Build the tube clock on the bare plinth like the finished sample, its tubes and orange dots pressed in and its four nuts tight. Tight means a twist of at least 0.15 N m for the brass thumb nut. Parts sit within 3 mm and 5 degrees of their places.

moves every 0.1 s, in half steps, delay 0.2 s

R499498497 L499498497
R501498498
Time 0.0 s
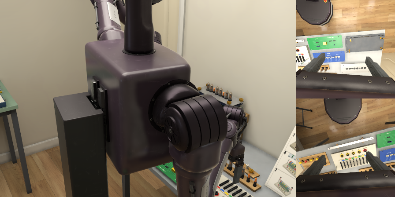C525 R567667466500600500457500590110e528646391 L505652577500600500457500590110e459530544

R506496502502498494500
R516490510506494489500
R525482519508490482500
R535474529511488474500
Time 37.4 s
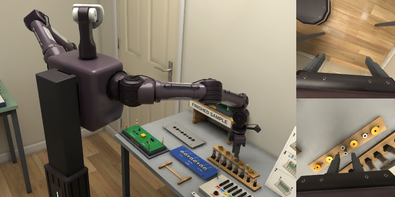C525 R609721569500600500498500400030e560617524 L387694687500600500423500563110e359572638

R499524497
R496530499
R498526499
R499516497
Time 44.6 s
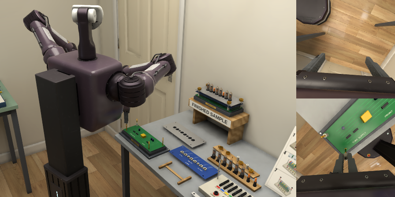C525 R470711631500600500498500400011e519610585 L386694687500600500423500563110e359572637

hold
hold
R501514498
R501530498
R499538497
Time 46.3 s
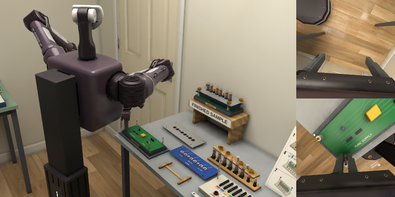C525 R470722631500600500498500400010e517617586 L386694687500600500423500563110e359572637

hold
hold
hold
R501474498
R506448496502502501500e509466497 Le502504507
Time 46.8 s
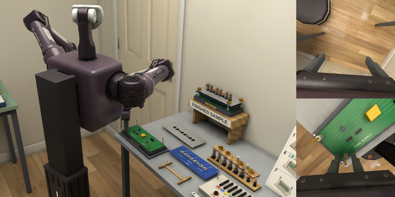C525 R470722631500600500498500400030e517617586 L386694687500600500423500563110e359572637

R528438486502508501500
R555444474500512500500
R578468463500514500500
R592488459500514500500
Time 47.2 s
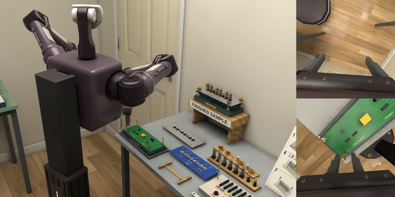C525 R474712629500600501494501400030e521611584 L386694687500600500423500563110e359572637

R597498457498514499500
R595500456500514500500e557488443
R593500455500514500500
R595500456500514500500
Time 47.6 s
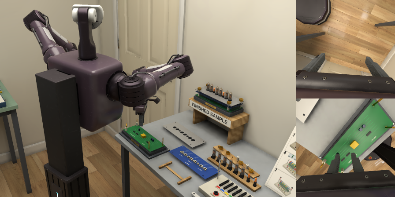C525 R494709621500600500483500401030e536607572 L387694687500600500423500563110e359572637

R597502457500512500500
R594502458500512500500
R595500456500514500500e531492439
R595500456500514500500
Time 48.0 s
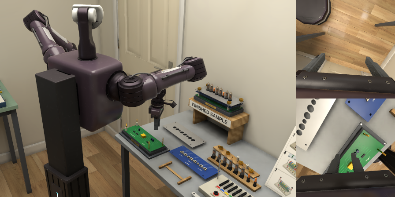C525 R516709612500600501474500404030e549605557 L386694687500600500423500563110e359572637

R595500456500514500500
R594502458498514499500
R594502458499514497500
R597500457501514498500e510494451
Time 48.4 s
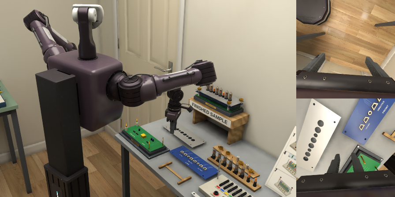C525 R537710603499600500463500407030e556604542 L386694687500600500423500563110e359572638

R595500456500514500500
R594498458500514500500
R595500456500514500500e508516458
R595502456500514500500e506522468
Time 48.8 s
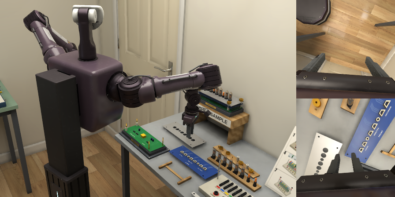C525 R558710594500600500454500411030e558604530 L386694687500600500423500563110e359573637

R595502456501514498500e503512478
R594500458501514498500
R594500458500514500500
R594500458500514500500e502522501 L499498497
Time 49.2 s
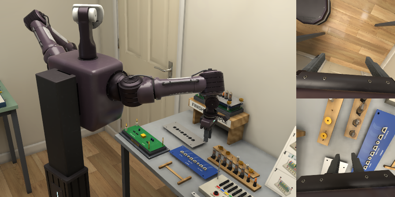C525 R579711585500600500444500417030e560607522 L387694687500600500423500563110e359572638

R595502456501512498500
R592506457501514498500
R587516460500516500500
R577530467500516500500
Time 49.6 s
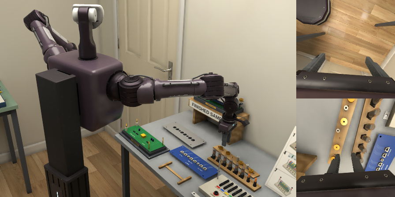C525 R601711576500600501436500423030e560610521 L387694687500600500423500563110e359572638

R547542480499512497500
R513546492499508497500
R499528497
hold
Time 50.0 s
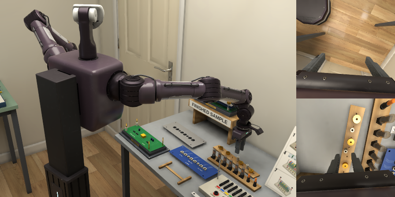C525 R615719570500600500428500430030e559617529 L387694687500600500423500563110e359572638

R499498497
hold
R498502499
R498512499
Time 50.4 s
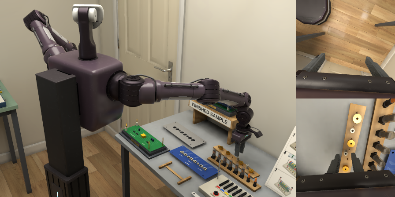C525 R615721570500600500428500431030e559619530 L386694687500600500423500563110e359572638

R497522497
R497528497
R496526499
R498516499
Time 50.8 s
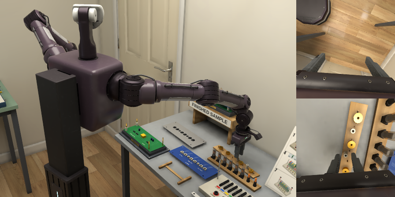C525 R614725570500600500428500431030e559621531 L387694687500600500423500563110e359572638

R499504497
hold
R497498497500500500470
hold
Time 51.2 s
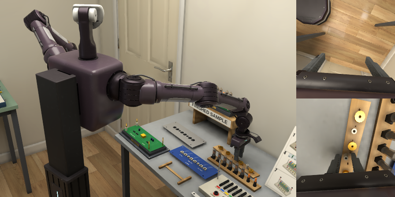C525 R614728570500600500428500431030e558624533 L387694687500600500423500563110e359572638

hold
hold
hold
hold
hold
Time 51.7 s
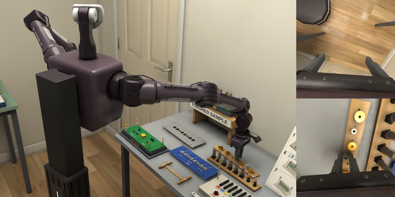C525 R614728570500600500428500431011e558624533 L387694687500600500423500563110e359572638

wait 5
R496498499
hold
R497498497
hold
hold
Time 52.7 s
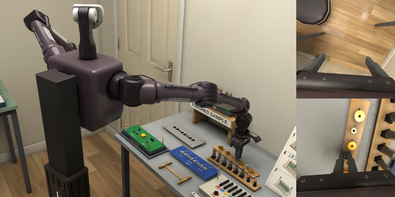C525 R614728571500600500428500431010e558624533 L387694687500600500423500563110e359572638

R497482497
R495466496
R487452494
R472444489
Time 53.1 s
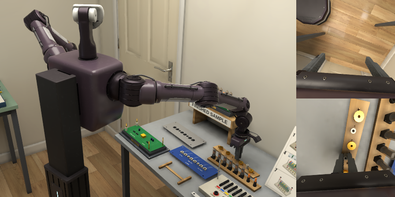C525 R614727570500600500428500431010e558623532 L387694687500600500423500563110e359572638

R451436488
R431434492
R415450501
R404470510
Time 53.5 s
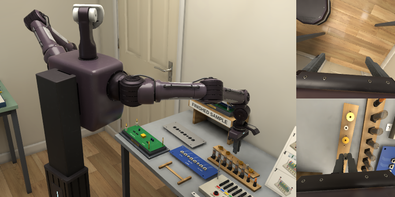C525 R608715569501600500428500431010e560614520 L387694687500600500423500563110e359572638

R397486516
R397492518
R399494519
R399494517
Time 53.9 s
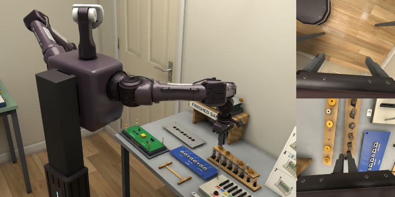C525 R588707570501600500428500431010e560611508 L387694687500600500423500563110e359572638

R397494518
R397494516e502498511
R399494517e504496520
R399494519e505498529
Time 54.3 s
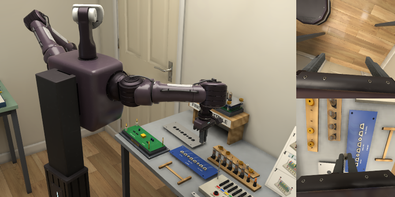C525 R566706575501600500428500431010e559611506 L386694687500600500423500563110e359572638

R399494519e505498542
R399494519e505496548
R399496517
R399494517502500501500e500490563
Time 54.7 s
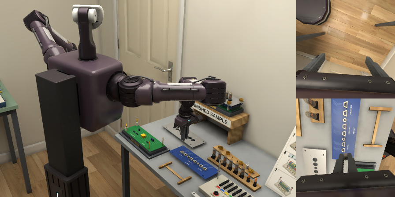C525 R543705579501600500428500431010e560611512 L386694687500600500423500563110e359572638

R399492517e493484578
R399494517e488488587
R399498517e481490593
R406504517e474484595
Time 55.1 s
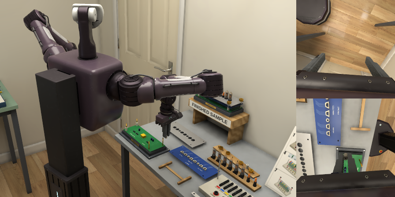C525 R521704583501600501428501431010e560608526 L386694687500600500423500563110e359572638

R436520508
R470530502
R490522499
hold
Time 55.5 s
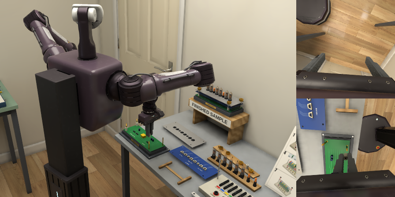C525 R501705587501600500428501431010e555607545 L386694687500600500423500563110e359572638

R501500496
hold
hold
hold
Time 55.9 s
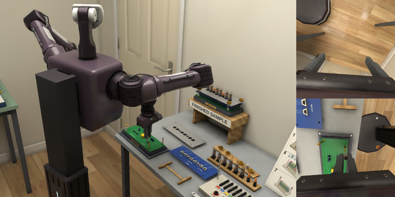C525 R500708587500600501428500431010e554609547 L387694687500600500423500563110e359572638

R503500499
hold
R503500497
hold
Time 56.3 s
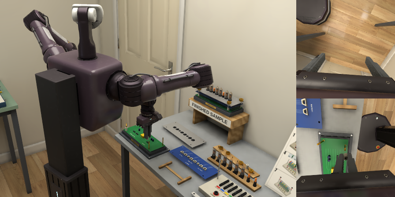C525 R500708587500600501428501431010e554609547 L386694687500600500423500563110e359572638

hold
hold
R504500493
R508500488
R508502488
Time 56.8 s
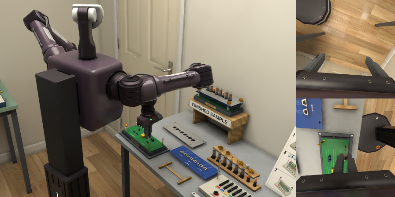C525 R501709587500600500428500431010e554609547 L386694687500600500423500563110e359572638

R506502489
R503504492
R501506498
R500508500
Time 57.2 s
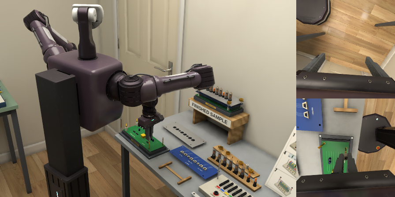C525 R502709585500600501428500431010e555609544 L386694687500600500423500563110e359572638

R501508498
R501506496
hold
hold
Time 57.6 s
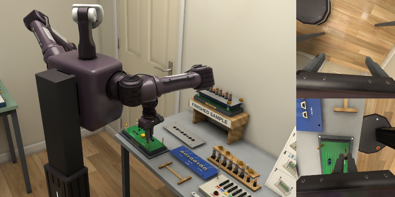C525 R502711585500600500428500431010e555610545 L386694687500600500423500563110e359572638

hold
R499514497
R499530497
R501540498
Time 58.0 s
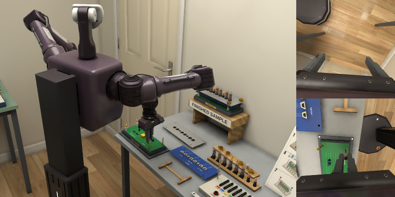C525 R502712585500600501428501431010e555611544 L386694687500600500423500563110e359572638

R501540498
R501530498500500500500e497514509
R499520496e497504509
Re501502503
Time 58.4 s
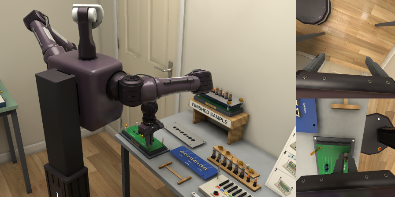C525 R502720585500600500428500431010e555616546 L386694687500600500423500563110e359572638

R501502498
hold
hold
R501498498500500500520
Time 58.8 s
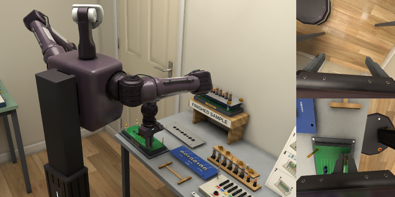C525 R502722585500600500428500431010e554616547 L386694687500600500423500563110e359572638

hold
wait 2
R499500497
hold
hold
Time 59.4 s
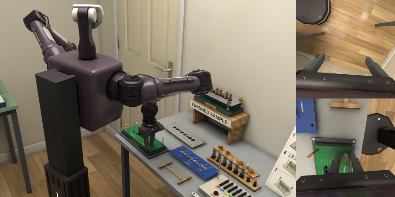C525 R502722585500600500428500431030e554616547 L386694687500600500423500563110e359572638

hold
R501474498500502500500
R506446496500504500500
R527430490500508500500
R552428484500512500500
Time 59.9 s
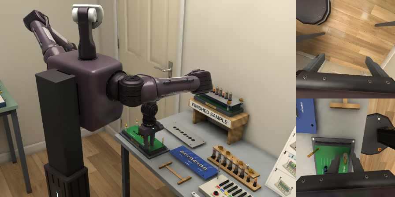C525 R502720585500600500427500431030e554615547 L386694687500600500423500563110e359572638

R578452476500514500500e520462416
R597478469500512500500
R605494470500510500500
R607500471500510500500
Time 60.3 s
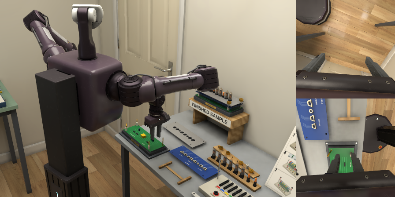C525 R513706582500600500422500438030e558607533 L386694687500600500423500563110e359572638

R605500470500510500500
R605498470500512500500
R605498470500512500500e493500451
R605500470501510498500e493498464
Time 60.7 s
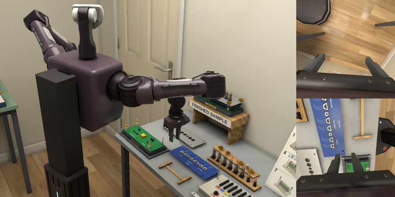C525 R536706576500600500417500444030e560607512 L387694687500600500423500563110e359572638

R605500470501510498500
R604500467498510499500
R603500469498512499500
R604498472501512498500
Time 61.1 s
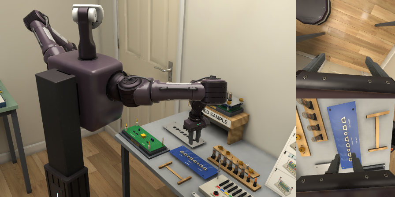C525 R560706570500600500413500451030e558607502 L386694687500600500423500563110e359572638

R605498470501510498500
R605500470500510500500e504496518
R605500470500510500500e506492532
R604498472501510498500
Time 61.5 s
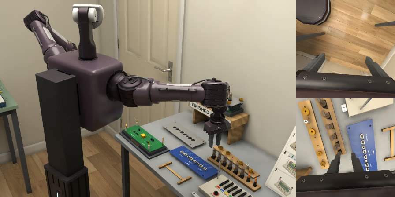C525 R584706564500600500409500459030e558608500 L387694687500600500423500563110e359572638

R604500472501512498500
R600508472499512497500
R584534476499512497500
R561560481501514498500
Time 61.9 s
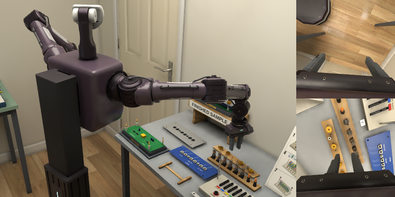C525 R607706558499600500406499466030e559608508 L387694687500600500423500563110e359572638

R534568488501510498500
R509558497501506498500
R498532499
R496508499500502500500
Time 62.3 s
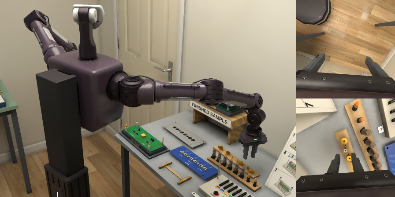C525 R622717554499600500403499474030e560617522 L387694687500600500423500563110e359572638

hold
hold
hold
hold
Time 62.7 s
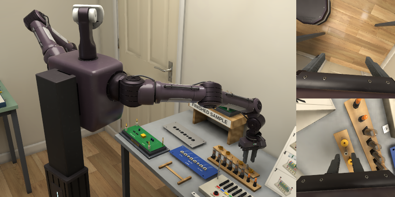C525 R622721554499600500403499476030e560620524 L387694687500600500423500563110e359572638

hold
R494498498
hold
hold
hold
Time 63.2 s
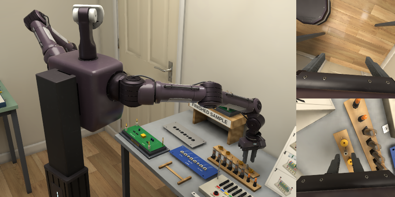C525 R621721554500600500403500476030e560620524 L387694687500600500423500563110e359572638

R497512497
R496524499
R496528499
R496524499501500498500
R497516497
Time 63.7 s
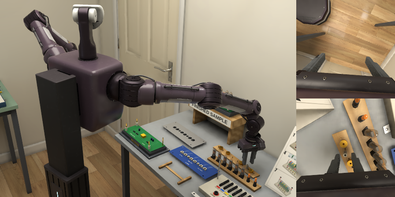C525 R621724554499600500403499476030e560622525 L387694687500600500423500563110e359572638

hold
hold
R498498499500500500470
hold
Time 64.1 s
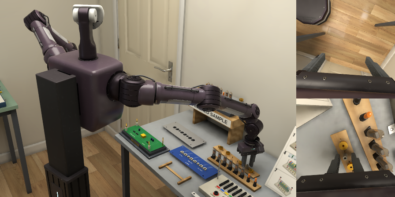C525 R621728554500600500403500476030e559624525 L387694687500600500423500563110e359572638

hold
hold
hold
hold
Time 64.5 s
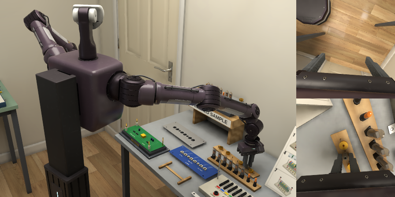C525 R621728554500600500403500476011e559624526 L387694687500600500423500563110e359572638

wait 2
R496482499
R496464499
R496450499
R489440501
